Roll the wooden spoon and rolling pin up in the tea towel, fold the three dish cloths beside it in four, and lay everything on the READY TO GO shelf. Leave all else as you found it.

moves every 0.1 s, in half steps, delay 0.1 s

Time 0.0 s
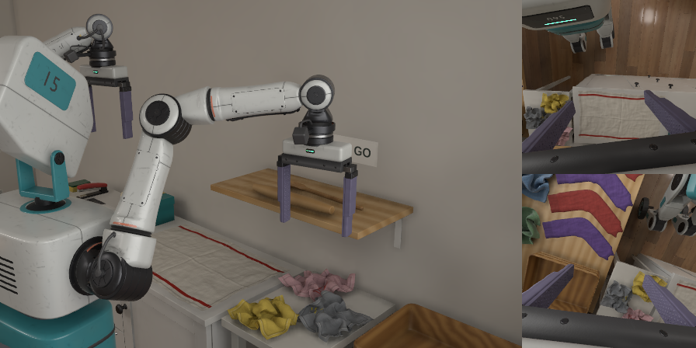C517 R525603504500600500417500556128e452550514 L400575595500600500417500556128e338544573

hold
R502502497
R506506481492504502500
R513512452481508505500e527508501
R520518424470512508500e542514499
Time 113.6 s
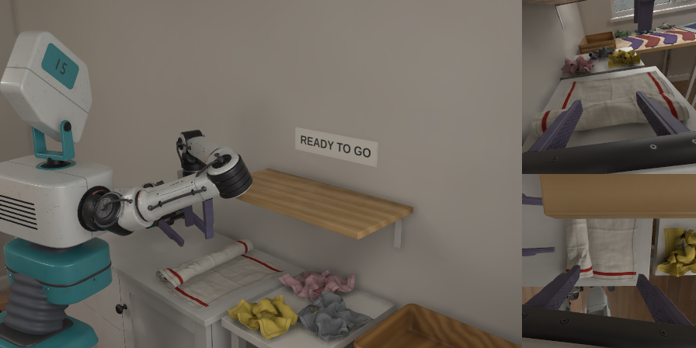C517 R452653619504600503559500419105e480589548 L443675661567536435430501429100e325652695

R493512524507496492500 L433480554502500504500
R492514526508496493500 L433478554504500505500
R490516529507496495500 L434478552
R491518532506496494500 L432478551503502502500e447474511
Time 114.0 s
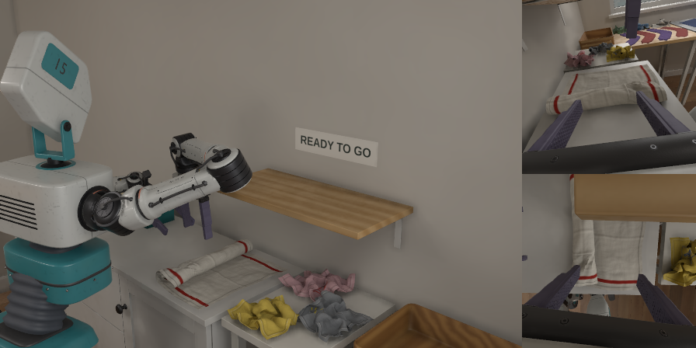C517 R450656624509599508562501421105e480587552 L428671674566540436430501428100e312648699

R491518532507496492500 L431482553504500505500
R491520532508496493500 L431480553504500505500
R493522533508498493500 L432480551502502504500
R493524533506498494500 L432480551502502504500
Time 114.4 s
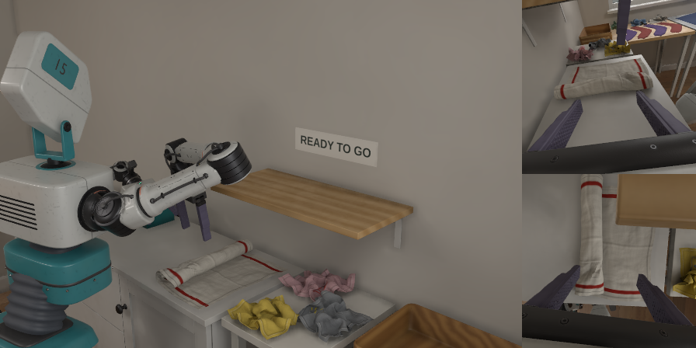C517 R449660631514598514564502423105e480585559 L413666685565543437430501429100e300642700

R494524531506496494500e495486534 L433480554504500505500
R495524529508496493500 L433480554504500505500
R498530529510496490500 L433480554504500505500
R501536531512496486500 L432482555506500506500
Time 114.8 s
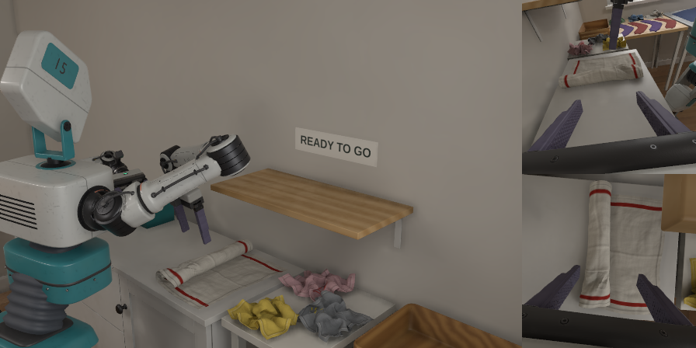C517 R448665638519596519566502425105e479582566 L398662697563547438430501429100e292638700

R502542533513496485500 L433482556507500508500
R503548532511496485500 L434484555507502508500
R505548531510496487500 L440486549508502507500
R506544526510496490500e504534541 L447488544506500506500
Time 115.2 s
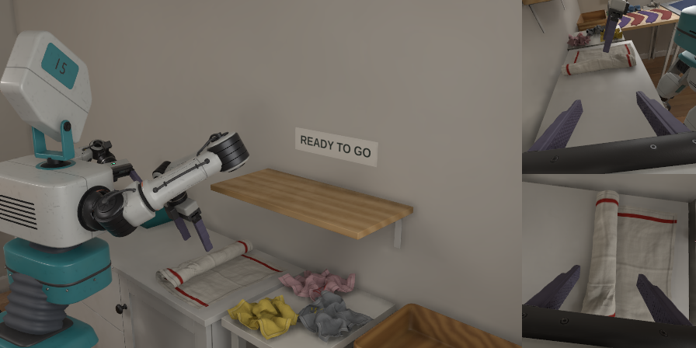C517 R448675645529592527568500427105e478583577 L383658709561553441430501429100e286633700

R502532520509498492500e507534532 L462488531504500505500
R502522513506498494500 L475492520502500504500
R500512507 L487498511
L495500504
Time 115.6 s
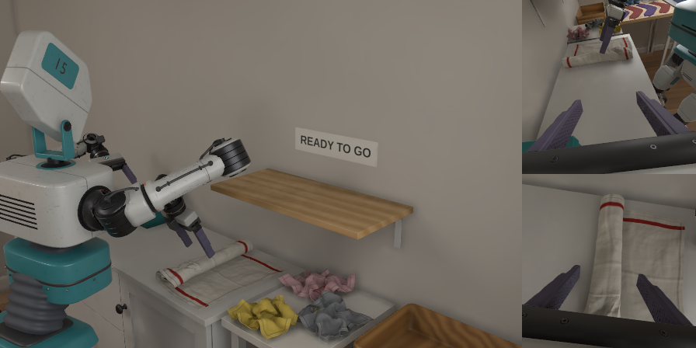C517 R449682649533589532570500428105e479588585 L376656715559557443430501429100e285630700

L500500500
hold
R500500500500500500485
R503506502
R506514506
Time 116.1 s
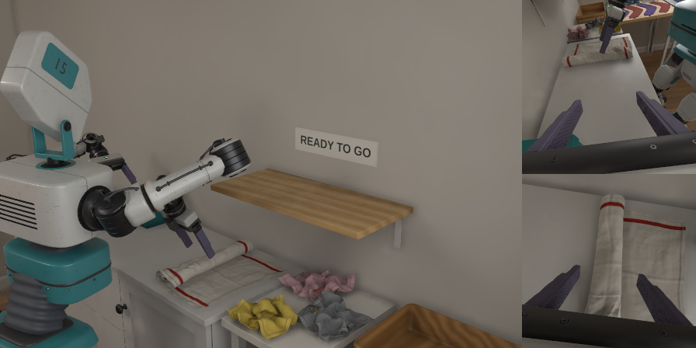C517 R449682649533588533570500428105e479588585 L375656715559557443430501429100e285630700

R509524508e509528505
R512530511e513540505
R512532511e510536506
R515532511501500498500e504524509
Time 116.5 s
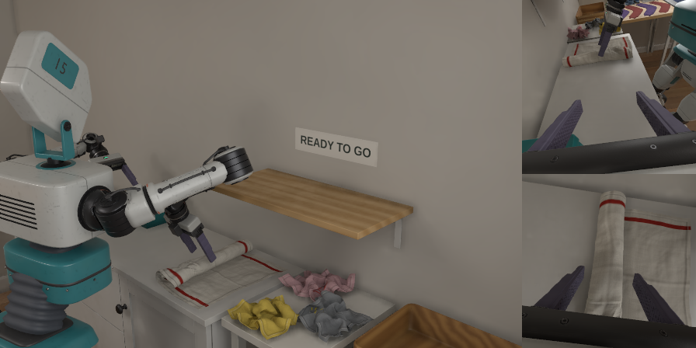C517 R451688651533589532570500428090e480594586 L376656715559557443430501429100e285630700

R515532511e501518510
R512530511e506530506
R508524509e509534500
R508518507e504526500
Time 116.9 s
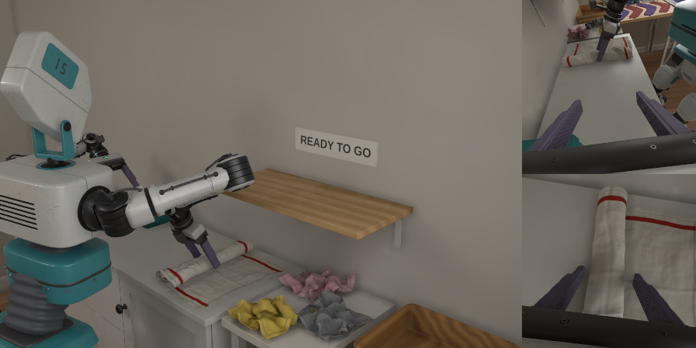C517 R454694653534588532570500428090e481599588 L375656715559557443430501429100e285630700

Re503514499
R500502500
hold
hold
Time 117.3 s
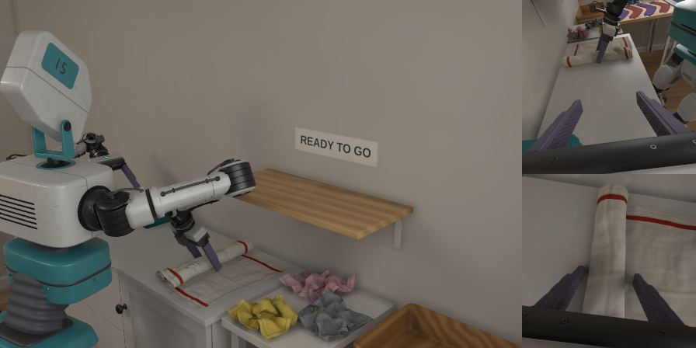C517 R455696654534588533570500428090e482603588 L375656715559557442430501429100e285630700

hold
hold
R500500500500500500497
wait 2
R500500500500500500497
R500500500500500500497
